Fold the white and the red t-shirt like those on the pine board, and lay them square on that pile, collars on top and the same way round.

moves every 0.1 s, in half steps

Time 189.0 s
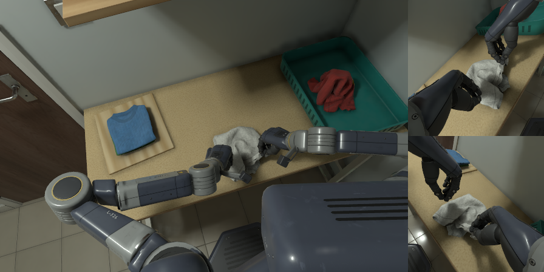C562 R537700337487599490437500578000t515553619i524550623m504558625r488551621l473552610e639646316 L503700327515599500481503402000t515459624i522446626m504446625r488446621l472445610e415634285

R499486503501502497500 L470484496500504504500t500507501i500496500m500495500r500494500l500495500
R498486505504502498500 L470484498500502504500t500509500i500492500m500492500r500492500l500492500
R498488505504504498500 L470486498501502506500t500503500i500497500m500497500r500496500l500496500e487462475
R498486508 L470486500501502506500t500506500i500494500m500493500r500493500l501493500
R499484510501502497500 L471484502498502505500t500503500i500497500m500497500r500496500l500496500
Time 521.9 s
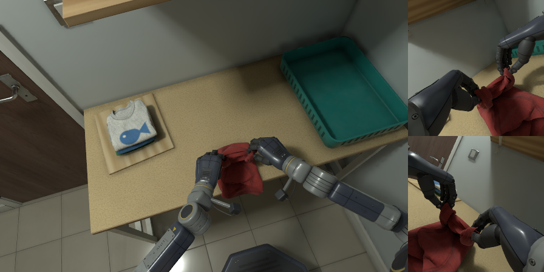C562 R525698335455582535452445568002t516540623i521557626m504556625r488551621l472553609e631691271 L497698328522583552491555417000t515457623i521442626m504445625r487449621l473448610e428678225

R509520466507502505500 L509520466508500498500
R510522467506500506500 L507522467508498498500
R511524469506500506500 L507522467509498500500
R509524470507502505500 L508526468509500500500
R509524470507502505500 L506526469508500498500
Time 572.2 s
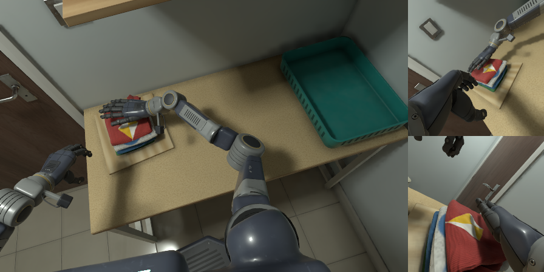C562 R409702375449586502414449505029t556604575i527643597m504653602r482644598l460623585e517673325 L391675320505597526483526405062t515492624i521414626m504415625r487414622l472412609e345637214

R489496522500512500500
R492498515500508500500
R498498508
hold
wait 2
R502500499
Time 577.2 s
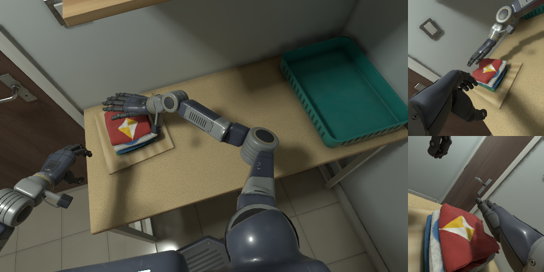C562 R416694374455589509413454519030t556604574i527643597m504653602r482645598l460623585e529667327 L391675320505597526483526405062t515492624i521414626m504415625r487414622l472412609e345637214

R546478463500512496500t496502500
R548480463497510495500t501500500
R547480465497510495500
R544482464497512495500
R543482465497512495500t502499500e545470491
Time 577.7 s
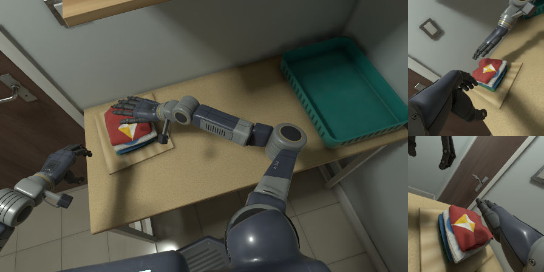C562 R428690366460591513414458528029t555604574i527643597m504653602r482645598l460623585e545660325 L391675320505597526483526405062t515492624i521414626m504415625r487414622l472412609e345637214

R542482468497510495500
R539482472497512495500t500500499
R538484473496512493500t499500500
R538484470495512491500
R538484470495512491500
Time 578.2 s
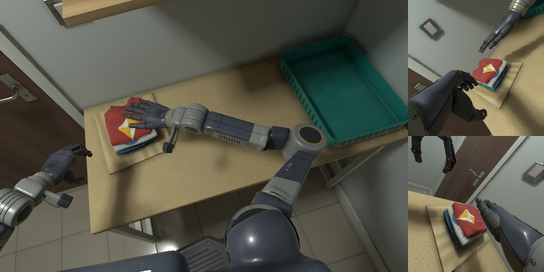C562 R440685357467593515416464540030t555604574i527643597m504653602r482645598l460623585e555655321 L391675320505597526483526405062t515492624i521414626m504415625r487414622l472412609e345637214

R539486472496512493500
R541486471496512493500
R541486471495512491500e526478488
R539488472495510491500
R536492474496510493500
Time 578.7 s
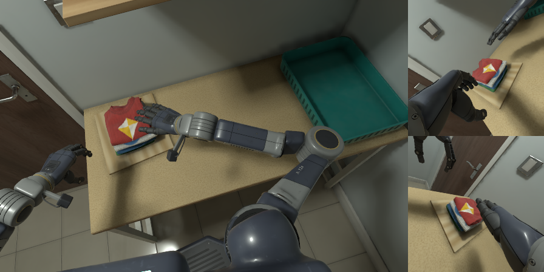C562 R452681349476596515419472551030t555604574i527643597m504653602r482645598l460623585e562651317 L391675320505597526483526405062t515492624i521414626m504415625r487414622l472412609e345637214

R531492478497510495500
R524494482498506496500
R517496489498504496500
R508498493
R503498496
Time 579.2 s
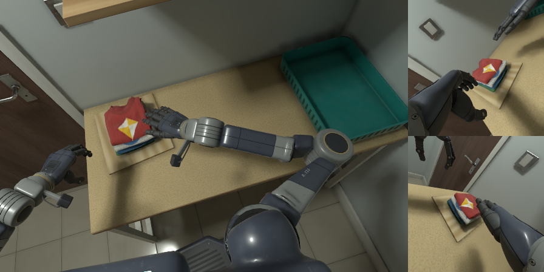C562 R457680345480597514421476556030t555604574i527643597m504653602r482645598l460623585e566650314 L391675320505597526483526405062t515492624i521414626m504415625r487414622l472412609e345637214

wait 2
Rt501500500
Rt511492504i499495505m500498503
Rt523467521i497484516m500487512r501495506l501499501
Rt514437538i495475521m500474519r503485514l503495506
Rt481414546i495468521m500463519r504476518l507489512
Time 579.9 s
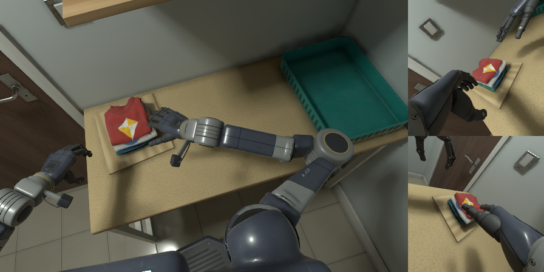C562 R457680345480597514421476556044t576577592i524630611m504641613r483640603l461622587e566650314 L391675320505597526483526405062t515492624i521414626m504415625r487414622l472412609e345637214

Rt442412531m500468512r504471517l509487513
Rt449442514i499486507m500479506r502483509l509487511
Rt464469500m500490502r502485506
Rt487488497l503495503
Rt493495498
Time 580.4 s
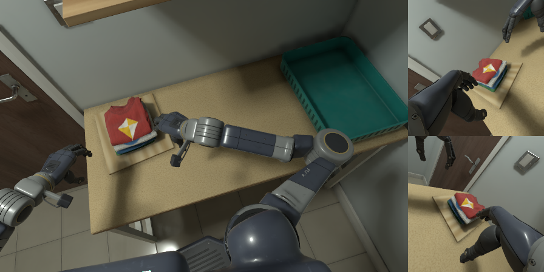C562 R457680345480597514421476556096t518489624i521606624m504607625r488607621l472602603e566650314 L391675320505597526483526405062t515492624i521414626m504415625r487414622l472412609e345637214

B499500500
B491500500
B478500500
B463500499
B452500499
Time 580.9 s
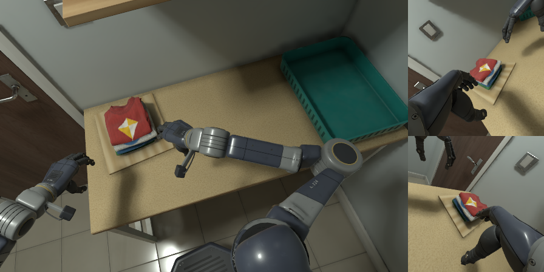C562 R462681335480597514421476556096t516488623i521606624m504607625r488607622l473601604e570650306 L396675310505597525482526405062t515492624i521414626m504415625r487414622l472412609e348637206

B446500499
B446500499
B452500499
B463500500
B477500500
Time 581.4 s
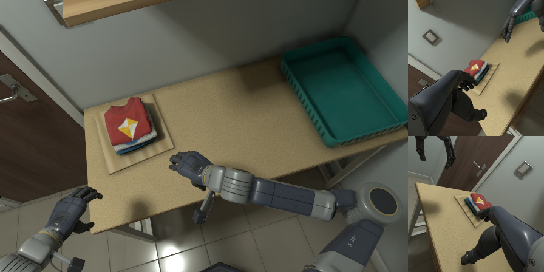C562 R473680310480597514421475556096t516488623i521606624m504607625r488607622l473601604e580650281 L407675285504596526482526405062t515492624i521414626m504415625r487414622l472412609e359637182

B491500500
hold
hold
hold
hold
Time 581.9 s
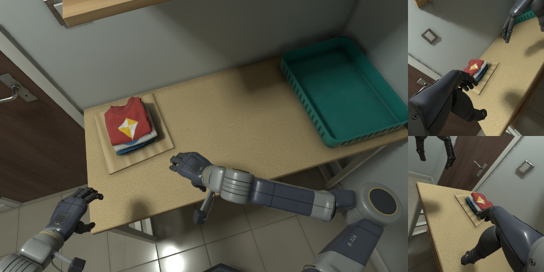C562 R473680311480597514421476557096t516488623i521606624m504607625r488607622l473601604e581650279 L407675286505597525482526405062t515492624i521414626m504415625r487414622l472412609e360637180

hold
hold
hold
hold
hold
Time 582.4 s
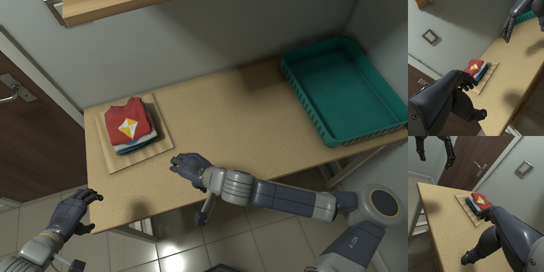C562 R473680310480597514421476557096t516488623i521606624m504607625r488607622l473602604e582650279 L407675285505597526482526405062t515492624i521414626m504415625r487414622l472412609e360637180

hold
hold
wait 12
Rl499502499
hold
Rl499502499
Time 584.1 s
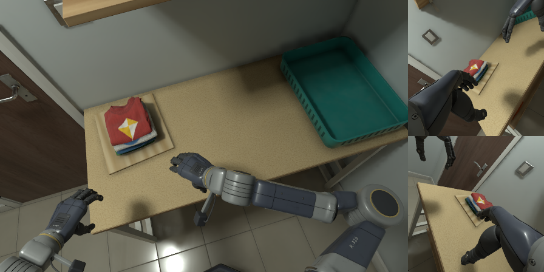C562 R473680310480597514421476557096t516488623i521606624m504607625r488607622l472603603e582650279 L407675285505597526482526405062t515492624i521414626m504415625r487414622l472412609e360637180

hold
hold
hold
hold
hold
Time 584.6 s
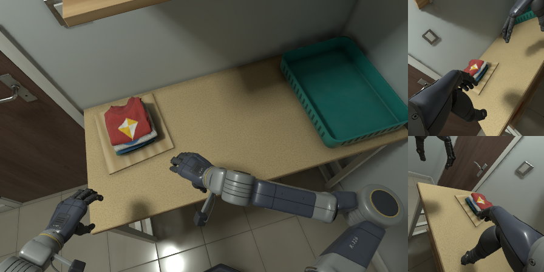C562 R473680310480597514421476557096t516488623i521606624m504607625r488607622l472604602e582650279 L407675285505597526482526405062t515492624i521414626m504415625r487414622l472412609e360637180

hold
hold
